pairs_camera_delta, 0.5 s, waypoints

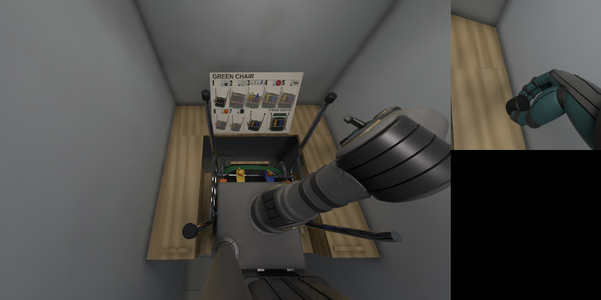R 487 -34 597, -12 52 85, 78 -47 40, 24, tips 13 21 104, 20 57 105, 6 57 105. Base. Head 0 62. Camera 835, 0 -47 -88

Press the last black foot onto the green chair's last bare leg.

position x=-90 y=+90 z=-176 rotation rx=-1.3 ry=+18.3 rz=+23.9 grip=-14 thumb thumb_x=+1 thumb_y=+14 thumb_z=-4 index index_x=-1 index_y=-6 index_z=-1 middle middle_x=+0 middle_y=-7 middle_z=-2
